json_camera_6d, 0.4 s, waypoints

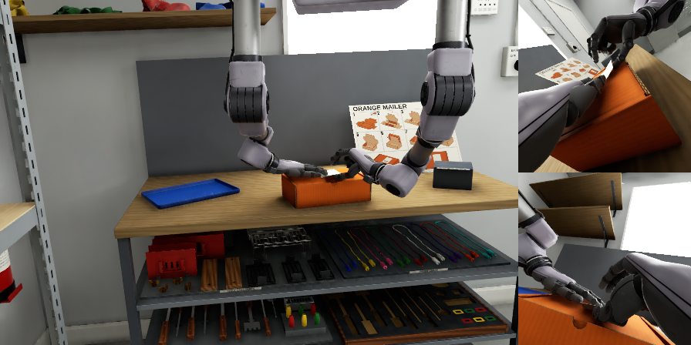R 240 -13 1321, -65 32 68, -12 -94 32, 31, tips 14 21 125, 22 67 125, 5 67 125, -11 40 66, -27 37 59. L 141 63 1371, 35 86 36, -84 46 -28, 30, tips 56 -104 74, 30 -143 97, 5 -154 101, -20 -144 98, -44 -122 85. Base. Camera 1214, -4 -97 -23
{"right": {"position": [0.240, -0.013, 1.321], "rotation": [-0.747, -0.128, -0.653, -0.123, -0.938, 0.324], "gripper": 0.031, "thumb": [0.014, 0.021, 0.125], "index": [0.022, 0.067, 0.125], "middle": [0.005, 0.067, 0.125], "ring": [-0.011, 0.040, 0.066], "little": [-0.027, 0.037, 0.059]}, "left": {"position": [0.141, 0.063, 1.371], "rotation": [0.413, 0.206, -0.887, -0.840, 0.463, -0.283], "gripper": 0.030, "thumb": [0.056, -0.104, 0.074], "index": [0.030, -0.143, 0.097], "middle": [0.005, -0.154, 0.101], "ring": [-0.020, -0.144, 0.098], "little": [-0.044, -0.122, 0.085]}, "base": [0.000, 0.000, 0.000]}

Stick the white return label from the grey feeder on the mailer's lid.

{"right": {"position": [0.246, -0.007, 1.297], "rotation": [-0.746, -0.133, -0.652, -0.122, -0.936, 0.331], "gripper": 0.025, "thumb": [0.018, 0.028, 0.124], "index": [0.022, 0.067, 0.125], "middle": [0.005, 0.067, 0.125], "ring": [-0.011, 0.040, 0.066], "little": [-0.027, 0.038, 0.059]}, "left": {"position": [0.138, 0.070, 1.371], "rotation": [0.421, 0.195, -0.886, -0.850, 0.427, -0.310], "gripper": 0.015, "thumb": [0.056, -0.104, 0.074], "index": [0.029, -0.137, 0.103], "middle": [0.005, -0.145, 0.110], "ring": [-0.019, -0.138, 0.104], "little": [-0.044, -0.122, 0.086]}, "base": [0.000, 0.000, 0.000]}
